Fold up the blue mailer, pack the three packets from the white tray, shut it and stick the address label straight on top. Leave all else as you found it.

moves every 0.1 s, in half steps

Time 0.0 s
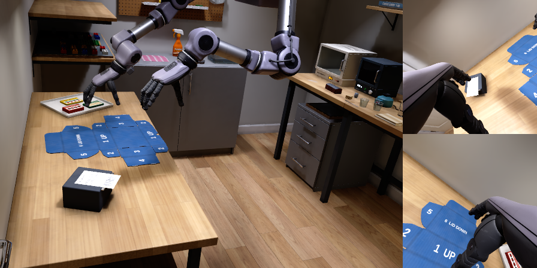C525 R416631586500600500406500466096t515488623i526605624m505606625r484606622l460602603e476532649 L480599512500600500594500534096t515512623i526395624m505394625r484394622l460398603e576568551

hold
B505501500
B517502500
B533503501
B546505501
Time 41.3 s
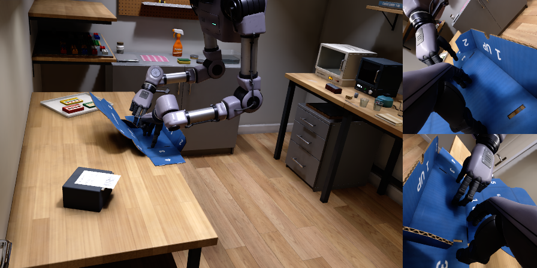C525 R447662623473596494493492401058t515511624i524585625m505584625r489540566l473538559e527609690 L463668592477597497536505407088t514506623i525402625m505404625r489460565l473462558e556611584

R529484526491484506500t501521498i499490500m500492499r500500497l500500497
R537476538490480505500t501521497i499488499m500490498r500500497
R538470541488478507500t501517496i499488498m500489498r500500497l500500498
R523464541487478513500t499489501i500502500m500501501r500500503l500500503
R499460549486476517500t499484503m500504502
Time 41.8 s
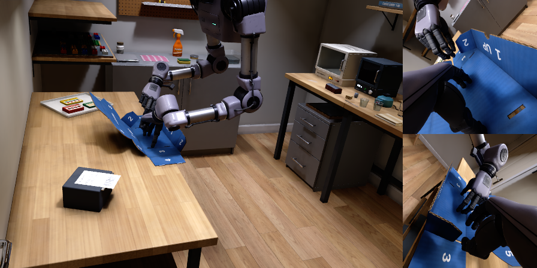C525 R454654632467592478513482403033t515526623i523574625m505574624r489540564l473537558e531605704 L463668592477597497537505407088t514506624i525402625m505404625r489460565l473462558e556611584

R487466563487478523500t499487503i500504501m500503502
R494482572490482527500
R512502580492488531500t500502500i500497500m500497500 L508522503497504498500
R531518587494494534500t500506500i500498500m500498500l500500499 L509522504497506498500
R544530583498498537500t500502500l500500499 L511522505497508498500
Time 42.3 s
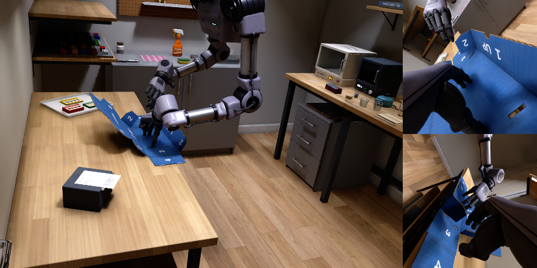C525 R456652650448578466530480407037t515522624i523574625m505574625r489540566l473538559e533595725 L463668593477597497535505406088t515506623i525403625m505404625r489460565l473462558e556611584

R550538573498498539500l500499500 L514522507497510498500
R551546557497498538500t501508498i500495499m500495499r500500499l500500499 L514522507497510498500
R552550541496498536500t500501500i500499500m500499500r500499500l500500501 L514522504497508498500
R542542527497498527500t500501500i500497500m500497500r500500501
R522520514500498514500t500506499i500497500m500497499r500500499l500501500
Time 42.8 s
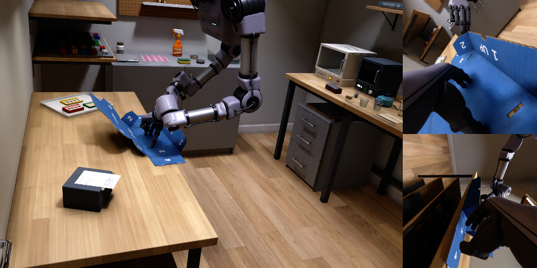C525 R466662661429559462537486408032t515524624i523571625m505571625r489540566l473537560e549588723 L464668593476597497531505405090t514507623i525401625m505404625r489460565l473462558e556611584

Rt500499500i500499500m500499500r500501500l500501500
Rt500501500i500499500m500499500 L509522504498504496500
Rt500507498i500496499m500496499r500500499l500500499
Rt500499500i500500501m500500501r500499500l500499500
R505508503502500501500t500500501i500500501m500500501 L514522504
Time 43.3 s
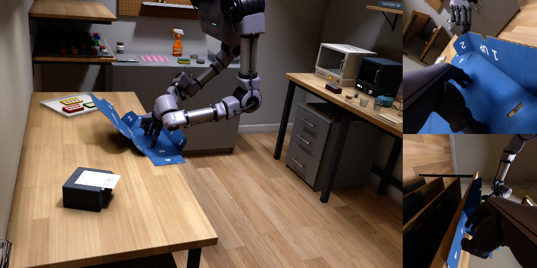C525 R466662662428559463537487408025t515528623i522569625m505568625r489540566l473538559e549588723 L464668593477597498531505405090t515507623i525401625m505404625r489460565l473462558e556611584

R510522507501498506500t500495502m500502501r500500501 L517522506
R513534509500496507500 L522522507
R514540512501494510500t500498500 L525522509
R514540512502496508500m500499500 L527522510
R516536513502496508500 L527522510
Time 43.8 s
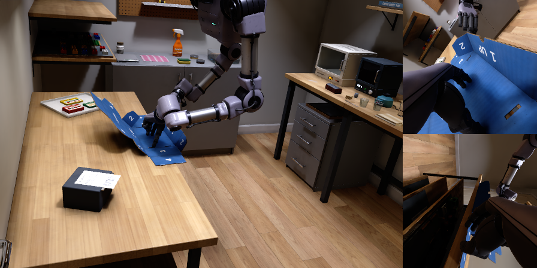C525 R468670663425554460541491409029t515525624i522569626m505569625r489540566l473537559e548590719 L466668594476597498530505405090t511507623i525400625m505404625r489460565l473462558e558611585

R512526508 L522522507
R507512504 L518522505
hold
L517522504
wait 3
R508502503
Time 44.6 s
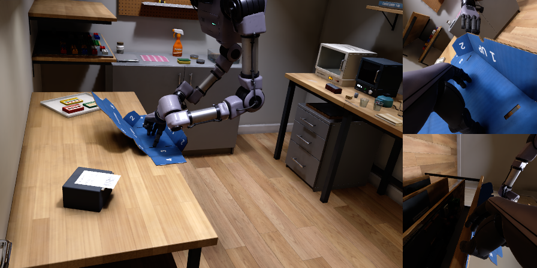C525 R469673664425553460542492410029t515525624i522569626m505568625r489540566l473537559e548592718 L466668594476597498530505405090t511506623i525400625m505404625r489460565l473462558e559611585

hold
hold
hold
R490520501500502507500m500501500
R473536497501504513500t500499500i500501500m500502500
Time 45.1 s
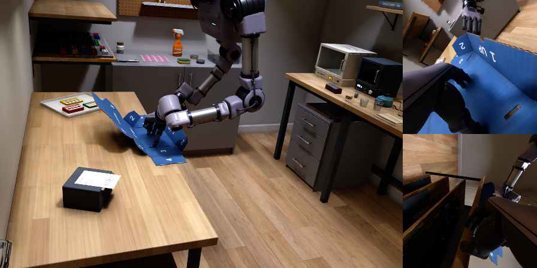C525 R468675664423550461542493409029t515525624i522569626m505569625r489540566l473537559e547593717 L466668594476597498530506405090t511506623i525400625m505404625r489460565l473462558e559611585

R459534490500502512500t500498500i500502500
R457518489t500499500
R470498495501500503500t500497500i500503500m500503500
R485486505t500499500i500501500m500501500
R493474510498498499500t500496500i500504500m500504500
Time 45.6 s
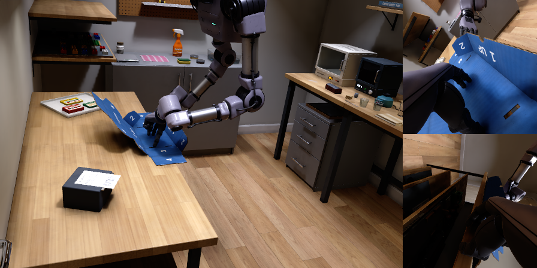C525 R459676662421546461542495409035t515522624i523572626m505572625r489540566l473537559e541598713 L467668594476597498530505405090t511506623i525399624m505404625r489460565l473462558e559611585

R493466510497494498500t500499500i500501500m500501500
R494458506495488497500t500496500i500504500m500505500
R496454499492484497500t500499500i500501499m500502499
R495454492491482496500t499495500i500504499m500506499
R500456488490480493500t499498500i500501500m500503500
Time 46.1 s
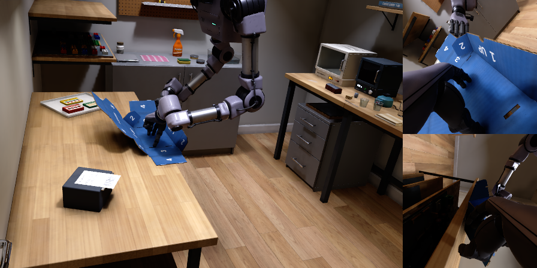C525 R457665661428546449552488416044t515518624i523576625m505577625r489540566l473537559e538595721 L467668595476597498530505405090t511506623i525399624m505404625r489460565l473462558e559611585

R503456481488476490500t500495500i500504500m500506500
R503456473487474487500t500498500i500502500m500504500
R502462468490474482500t500495500i500505500m500507500
R503468466494476477500t500498500i500502500m500504500
R503474466495480471500t500496500i500504500m500507500
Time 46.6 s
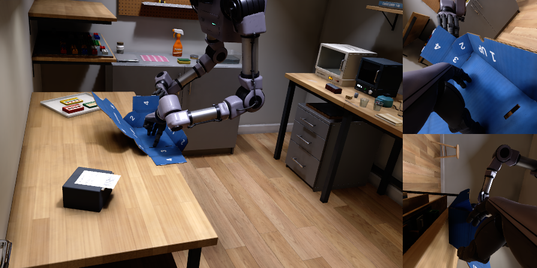C525 R458655653448550431566472430054t515513624i524581625m505583625r489540566l473537559e530597724 L467668595476597498530505405090t511506623i525399624m505404625r489460565l473462558e559611585

R502478468497482467500t500495500i500505500m500507500
R500482471500484467500m500507501
R496486473503488466500t500498500i500501500m500503501
R496488473506490466500t500499500i500501500m500502500
R492486471507492464500t500501500i500499500
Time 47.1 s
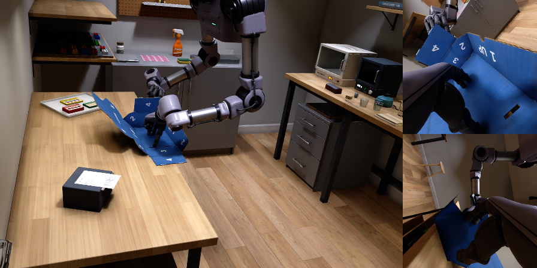C525 R457651645474564427563454437063t515509624i524585625m505589625r489540566l473537559e521602720 L467668594476597498530505405090t511506623i525399624m505404625r489460565l473462558e559611585

R489484469509492465500m500501500
R487484465510492466500t500506500i500497500m500497500r500500499l500500499
R491490463511494464500t501512499i500494500m500494500r500500497l500500498
R499500466513496465500t501516499i499492500m500493500l500500497
R501506477511500469500t501513498i499493499m500492499r500500497
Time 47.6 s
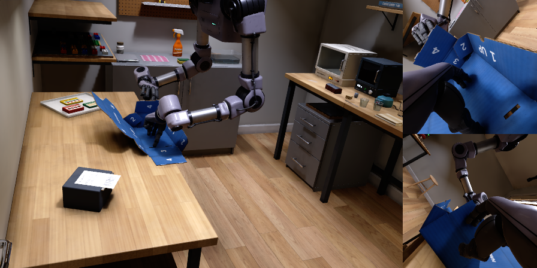C525 R456649636499574433550442435041t516523624i523577625m505581625r489540564l473537557e511607711 L467668594476597498530505405090t511506623i525399624m505404625r489460565l473462558e559611585

R499508494509502475500t499491500i500504500m500499500r500500502l500500502
R490508534506506480500t499487501i501508501m500502501
R482510567502510482500i501509501
R481516576500514481500i501506500
R484520568501518477500i500501500
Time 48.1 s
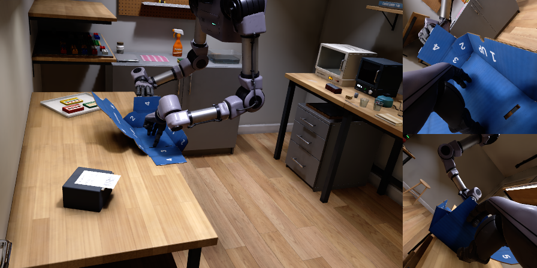C525 R452652647509575435532436430056t515512624i524585625m505582626r489540566l473537559e507606715 L467668595476597498530505405090t511506623i525399624m505404625r489460565l473462558e559611585

R488522559500520474500i500498500
R489522557500522471500
R488520559500524467500
R487516556499524468500t500499500m500501500
R484514557501524469500
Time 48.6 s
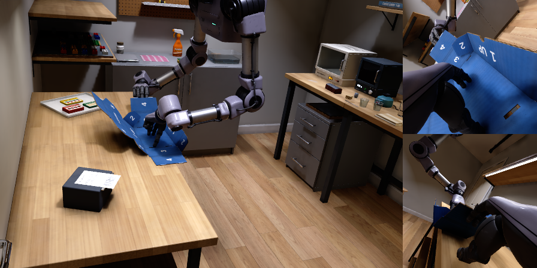C525 R448656662515571432499431428056t515511624i524583626m505582626r489540566l473537559e505603722 L467668595476597498530505405090t511506623i525399624m505404625r489460565l473462558e559611585

R486512555501522469500i500501500m500501500
R485508552501520469500
R489508543501516477500
R495506526502510487500
R501502510
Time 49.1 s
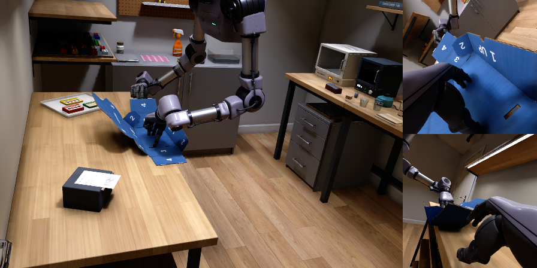C525 R444658672520568429476434429057t515511624i524583626m505583626r489540566l473537559e503601725 L467668595476597498530505405090t511506623i525399624m505404625r489460565l473462558e559611585

R503500502
hold
L513520502
L508504498
L505488496t504495502i499507501m500502500
L501474496499496497500t504491502i499508501m500504500r500499499l500500499
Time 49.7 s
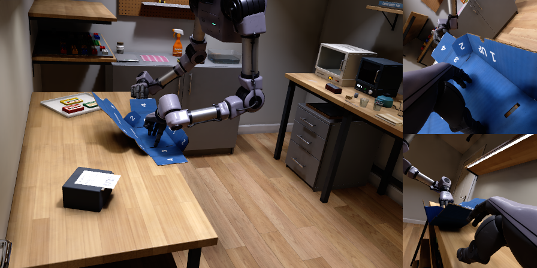C525 R445658672520568430476434429057t515511624i524583626m505583626r489540566l473537559e503601726 L468668594478597497530504405086t514504624i525403625m505404625r489460565l473462558e559611585

L498468499502490497500t502490502i500506501m500506500r500500497l500500498
L503466502508482495500t501487501i500506501m500507500r500500497l500500498
L505474503510482495500t500503499i500499500m500498500r500500503l500501502
Lr500500504
L500498500501496498500
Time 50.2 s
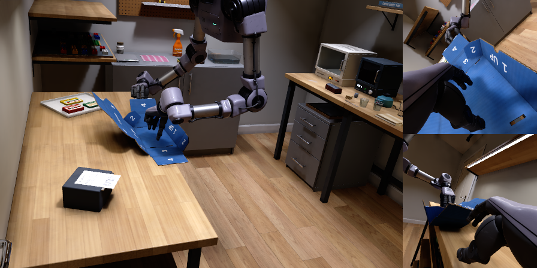C525 R445658672520568430476434429057t515511624i524583626m505583626r489540566l473537559e503601726 L468661594481598500540508409075t515498625i525407626m505407625r489460565l473463559e561610585

Ll500500501
L501500503500500500500
L500500500
hold
R500500500 L500500500
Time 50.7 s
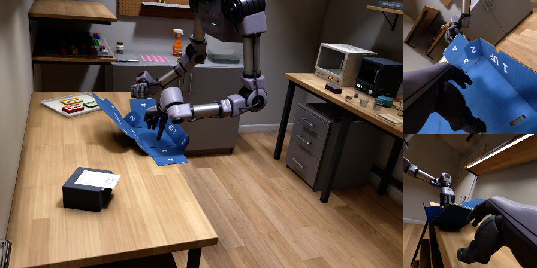C525 R445658672520568430476434429057t515511624i524583626m505583626r489540566l473537559e503601726 L468661594481598500541508409079t515500624i525406626m505406625r489460566l473463559e561610585

R498500499 L500498500500498500500
R495500497 L502494501503496499500m500501500
R495500497 L503488502507486497500t500498500
L505478503513474494500t500494501i500502500m500503500r500500499l500500499
L508474505517468492500t500498500i500501500m500502500r500501500l500499500
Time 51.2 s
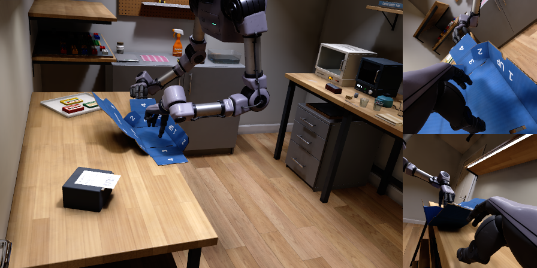C525 R444658671520568430476434429057t515511624i524583626m505583626r489540566l473537559e503601725 L469657595484599504553512416074t515497625i525407626m505408625r489460566l473463559e563610585

L510474507518466490500t500498500r500501500
L512476508518466490500t500491500i500504500m500505500r500500499l500500499
L512476508518464490500t500500499i500501500m500502500r500499500l500501500
L514480507518466490500t500500499i500503500m500502500
L516480508517468492500t500497500i500502500m500503500
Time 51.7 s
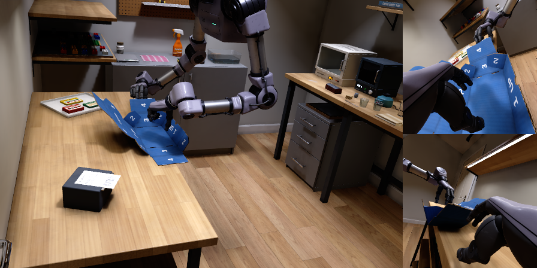C525 R444658671520568430476434429057t515511624i524583626m505583626r489540566l473537559e503601725 L472651598490598516577518439069t515494624i524410626m505411625r489460566l473463559e571607586

L521482509517468492500t500499500i500499500m500501500
L522486510518468490500t500499500i500501500m500502500
L524490511518470490500t500499500i500504500m500502500
L526490512519470493500t500498500i500504500m500503500
L527492513519470493500t500497500i500504500m500503500
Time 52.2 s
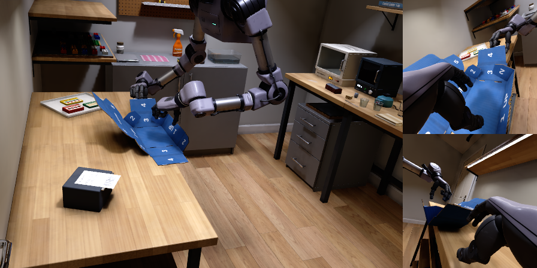C525 R444658671520568430476434429057t515511624i524583626m505583626r489540566l473537559e503601725 L478647601490595530592520466062t515491624i524414626m505415625r489460566l473463559e581602589

L530496512518470490500t500497500i500500499m500501500
L528498511518470490500t501489499i500504499m500505499r500500499l500499499
L528500511520470491500t500499500i500501500m500502500r500501500l500499500
L529502510519470493500t500499500i500504500m500503500l500500501
L531506511520468491500t500497500l500500501
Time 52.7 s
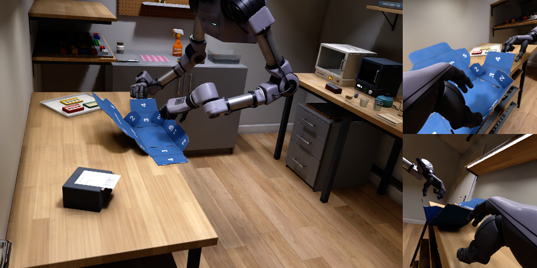C525 R444658671520568430476434429057t515511624i524583626m505583626r489540566l473537559e503601725 L486647604488590543599515496052t515486624i524418625m505419625r489460566l473462559e591595595

L531510511518468490500t500501500i500501500m500501500
L531512511518468490500t500499500i500503500m500503500r500499500
L529514510517472492500i500501500m500501500
L524516506513480494500t500491499i500504500m500504499r500499499l500500499
L512522503507488497500t500499500i500501500m500502500r500500501l500501500
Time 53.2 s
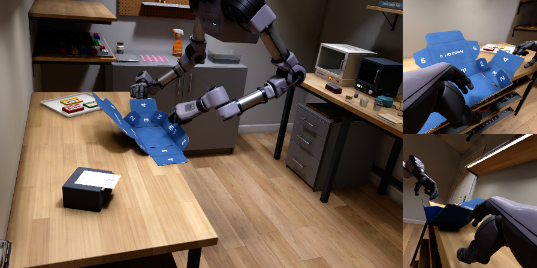C525 R444658671520568430476434429057t515511624i524583626m505583626r489540566l473537559e503601725 L493650607483584552597507521043t515480624i523422625m505423625r489459565l473462559e598587602

L500526500t500498500i500504500m500504500r500500501
L491528496t500498501i500505501m500504501
L486530493i500505500m500504500l500499500
L484528492t500497500i500505500m500505500
Rm500501500 L484524495t500496500i499506500m500505500
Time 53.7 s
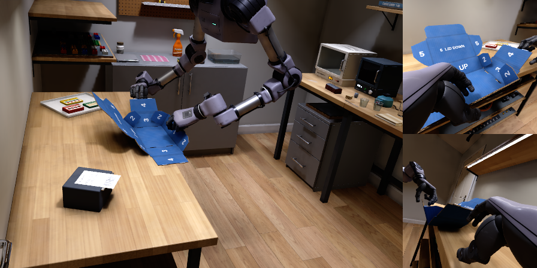C525 R444658671520568430476434429057t515511624i524583626m505583626r489540566l473537559e503601725 L490657606482583552597507522034t515478624i523428625m505429625r489460566l473462559e595590602

R496500499499502497500t500497500i500502500m500503500 L491516496t500496500m500505500
R491502499500504493500t500499500i500500499m500501500 Lt500496500i499505500m500505500
R481502497501510484500t500496500i500503500m500503500 L498502499t500496500i499506500m500505500
R471504498501516477500t500499500i500501500m500500499 Lt499496500m500505500
R462504497501520472500t500496500i500504500m500503500 Lt499495500i500505500m500505500
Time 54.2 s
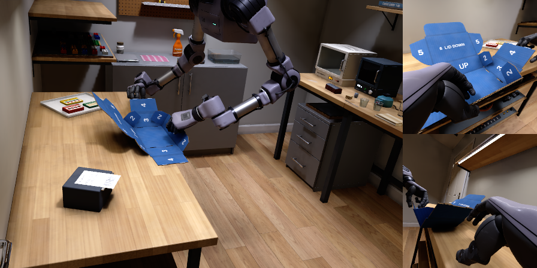C525 R439658671522566428461438432063t515508624i524586625m505585625r489540566l473537559e501602724 L489659605482583552597507522020t515472624i522437626m505437625r489460566l473462560e593592601

R459502493501522469500t501500500i500501500m500501500 Lt500495500i500504500m500504500
R461504491502522468500t500497500i500503500m500504500 Lt500495500i500505500m500504500
R461504491502522468500t500499500i500500501m500501500 Lt500495500m500504500
R461502487502524468500t500496500i500503500m500503500 Lt500495500i499506500m500505500
R466502483501524469500t500499500i500500499m500501500 Lt500495500i499506500m500505500
